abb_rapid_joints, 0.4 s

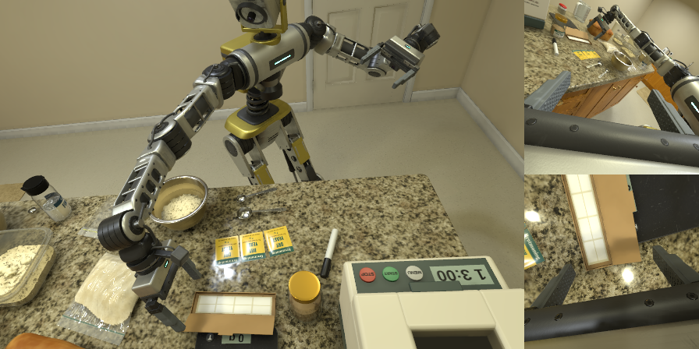R joints 87 66 -68 24 -89 84 -87, 463 -675 74, 37 10 -92, 66 -73 19, 110. L joints 48 38 -21 102 -55 77 -25, 417 89 240, -11 -98 -15, -94 6 34, 110. Torso joints 395. Camera 826 -698 686, -58 43 -69, 68 72 -12
T_ROB_R: MoveAbsJ [87.2,65.9,-68.5,24.3,-88.6,84.4,-86.7], vmax, fine, tool0;
T_ROB_R: g_MoveTo 110.0;
T_ROB_L: MoveAbsJ [48.0,37.7,-20.7,102.4,-55.4,76.9,-24.7], vmax, fine, tool0;
T_ROB_L: g_MoveTo 110.0;
Set_torso [395.2];

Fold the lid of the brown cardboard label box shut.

T_ROB_R: MoveAbsJ [83.2,64.1,-68.0,23.2,-86.8,80.7,-87.1], vmax, fine, tool0;
T_ROB_L: MoveAbsJ [48.0,37.6,-20.7,102.3,-55.4,77.0,-24.8], vmax, fine, tool0;
